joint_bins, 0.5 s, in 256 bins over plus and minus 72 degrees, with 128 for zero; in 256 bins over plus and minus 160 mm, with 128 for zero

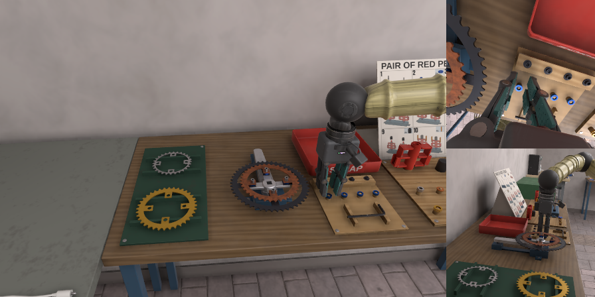R joints 128 46 61 116 113 79 -109, 644 -179 44, 0 0 -100, -18 -98 0, 23. Torso joints 431. Camera 119 229 558, 81 -20 -55, -25 -97 -2

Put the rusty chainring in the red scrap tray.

132 121 133 121 137 133 128 76 128
